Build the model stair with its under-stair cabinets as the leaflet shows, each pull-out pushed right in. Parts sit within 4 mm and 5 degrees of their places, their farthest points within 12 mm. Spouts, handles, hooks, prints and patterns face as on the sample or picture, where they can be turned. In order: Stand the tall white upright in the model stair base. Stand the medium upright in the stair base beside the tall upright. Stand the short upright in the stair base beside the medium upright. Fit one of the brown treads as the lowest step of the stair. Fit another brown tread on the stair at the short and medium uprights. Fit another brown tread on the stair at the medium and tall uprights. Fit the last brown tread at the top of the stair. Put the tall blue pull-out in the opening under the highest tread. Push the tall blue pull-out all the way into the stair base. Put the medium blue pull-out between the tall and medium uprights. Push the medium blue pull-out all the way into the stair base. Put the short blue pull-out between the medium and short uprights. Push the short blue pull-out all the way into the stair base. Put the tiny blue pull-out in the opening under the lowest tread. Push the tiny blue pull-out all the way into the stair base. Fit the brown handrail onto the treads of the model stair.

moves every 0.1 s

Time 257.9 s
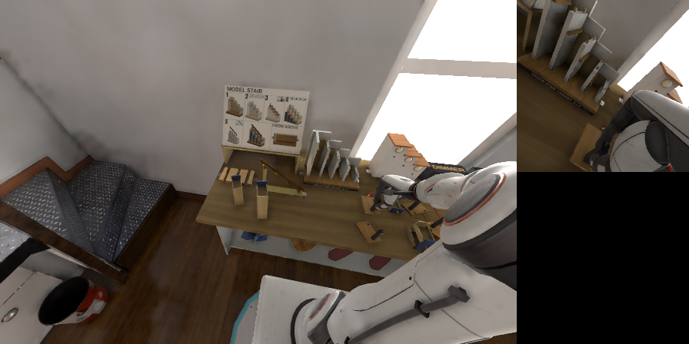C545 R625657358501600501521499598000t521551676i523580678m509564589r485561579l469559572e558536267

hold
hold
hold
R498491514
R497481530500499500500
R497468541500498499500
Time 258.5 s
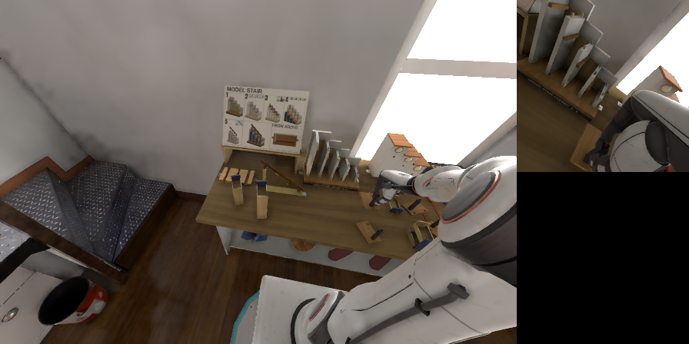C545 R625654364501600501520499598000t521551676i523580678m509564589r485561579l469559572e558537269

R497459544
R498458549501499499500
R498467553501498499500
R496484554
R494499549500500499500
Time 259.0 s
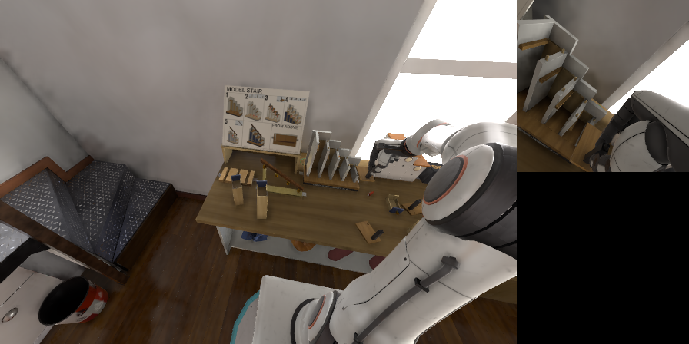C545 R623637391502600500517500599000t521551676i523580678m509564589r485561579l469559572e562540279

R494511537
R494516523
R497511509
hold
R500499499
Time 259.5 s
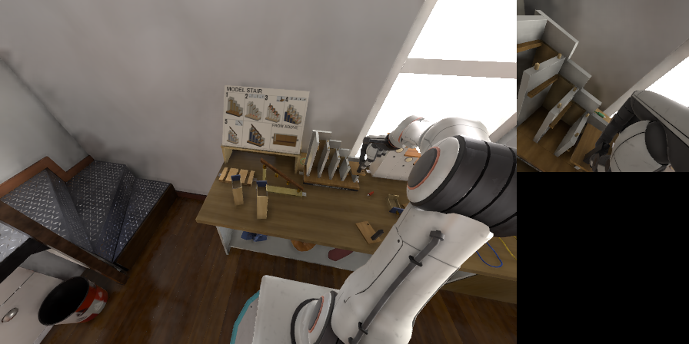C545 R621642403503600499517500598000t521551676i523580678m509564589r485561579l469559572e565543287

hold
R499500500501500500500
R496502503502501499500
R494503506503502499500
R494503506
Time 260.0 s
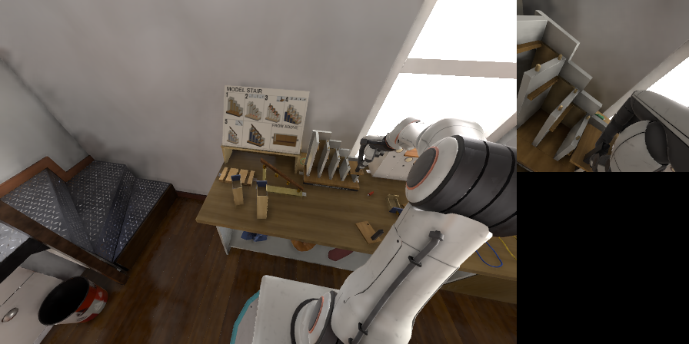C545 R620643404504600502518498598000t521551676i523580678m509564589r485561579l469559572e564543287

R496503504
R497504502501500500500
R499503501
R500503499
R500502499
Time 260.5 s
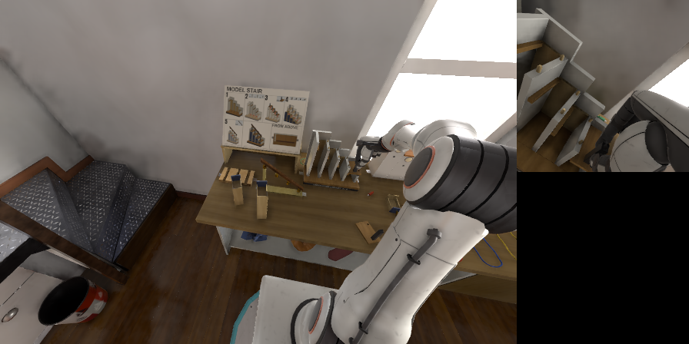C545 R619645407504600503519496598000t521551676i523580678m509564589r485561579l469559572e565544288

R499502499
hold
hold
R500499499
hold
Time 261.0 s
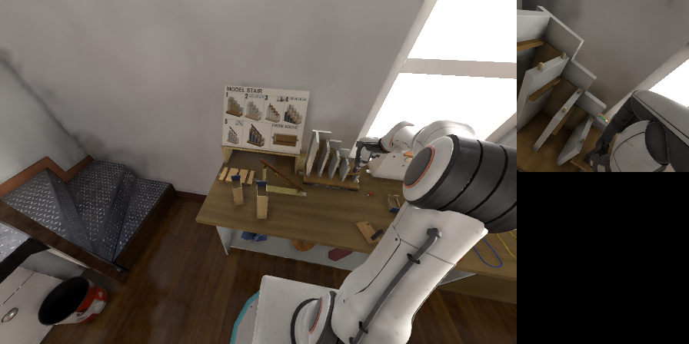C545 R619646406504600503519496598000t521551676i523580678m509564589r485561579l469559572e565544289

hold
hold
hold
R499498498
hold
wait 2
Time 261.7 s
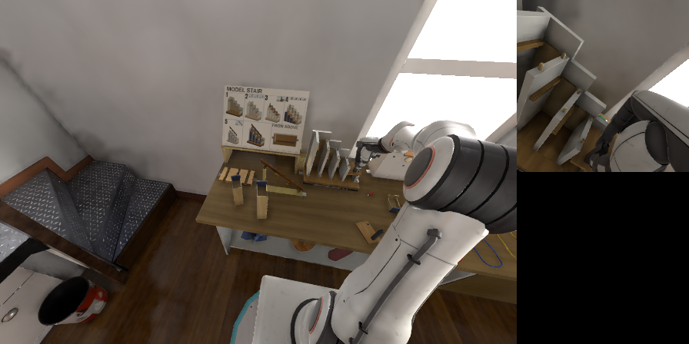C545 R618646406504600503519496598000t521551676i523580678m509564589r485561579l469559572e564544288

hold
R499500499t501510497i501490497
R499501499t500501500i500499500
R499500499t500499500i500501500
R500498499t500498500i500501500
R501497499t500498499i500502499
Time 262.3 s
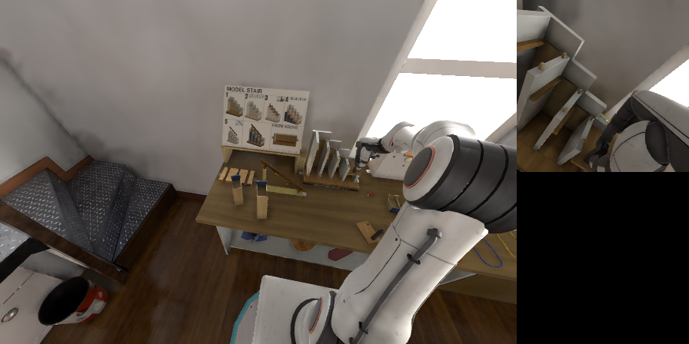C545 R618646406504600503519496598003t521548677i523582678m509564589r485561579l469559572e565544288

R503498499t500498500i499502500
R508500499t500494500i499508500m500499506r500498505l501498505
R514502500500499501500t500496500i499506500l500498504
R516503507498492503500m499498511r500497510l501497508
R515503513497485506500m499500506l501499504
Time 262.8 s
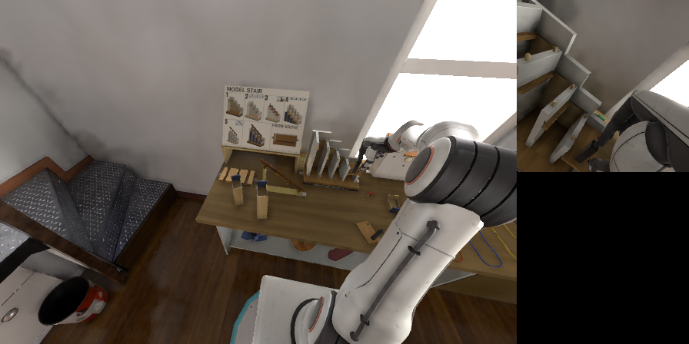C545 R624647409501600501511499599011t521544676i522589678m509562598r486558587l469556578e569547292

R509502510498488505500m499502506r500500505
Rm500500503r500500503l501500502
Rm500500503r500500503l500500502
Rm500500503r500500503l500500502
R500501500500499501500t500502500i500497500m499500504r500499503l501499504
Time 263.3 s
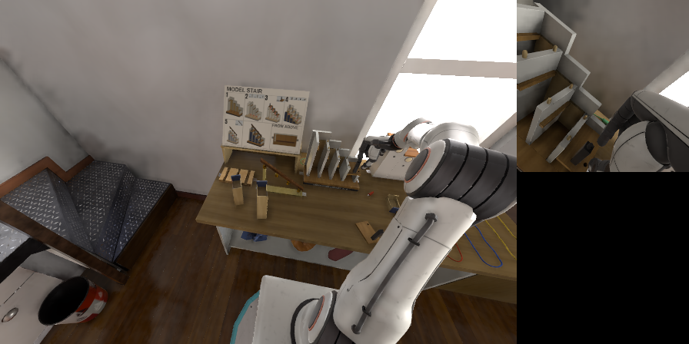C545 R625648410497600500503500600011t521544676i522589678m509563603r486558592l469556582e574551297

R500504505500489505500t500504500i501495500
R500508510500478508500m499499502
R497510512501475509500t500503500i501495500
R492509510502479510500t500503500i501495500
R491508507500487511500t500503500
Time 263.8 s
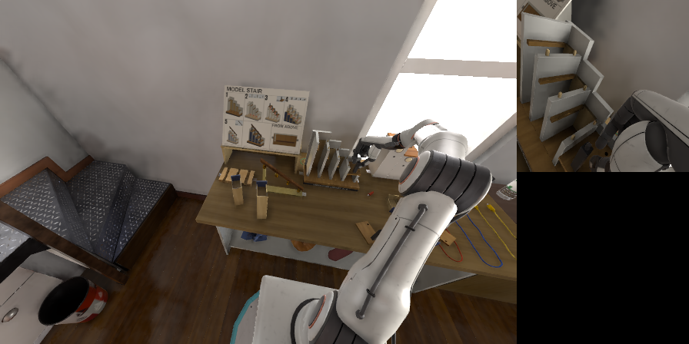C545 R623652415483599497469498595002t521549676i523582678m508562606r486557594l470555585e585565307

R493510504498495512500t500503500i500495500
R495512501498499509500t500503500i500495500m501500500
R498512500t500503500i500495500
R499512500499501502500t500503501i500495500
R499515499499501502500t500504500
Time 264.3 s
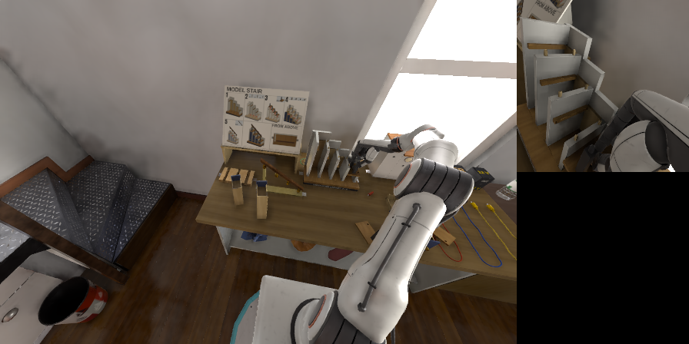C545 R621657416473596494468497595000t522553677i523575679m509562606r486557594l470555585e590574312

R498519499499500502500t499504500
R497524500t498505500
R496525500500500502500t498504500
Rt497504500
Rt498503499i501495499m500500499r500500499
